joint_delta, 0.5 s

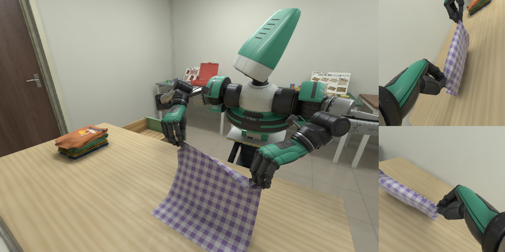R joints 72 65 -42 131 64 -77 58, 496 -153 995, 12 25 -96, 99 9 14, 0, tips 14 43 124, 21 52 126, 4 49 126, -13 47 122, -27 49 110. L joints 94 70 -74 124 88 -48 2, 502 124 961, 20 -16 -97, -59 77 -24, 0, tips 16 -49 120, 21 -56 125, 4 -55 125, -13 -51 121, -27 -53 109. Torso joints 175. Base. Camera 940 172 1286, -78 -50 -38, -54 84 -1

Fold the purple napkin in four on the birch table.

R463538500543526500525500t502515494i499489496m500496498r500500500l500500500 L472532489548490510527500t501492497i499510496m500504498r500500500l500500500 B500500500
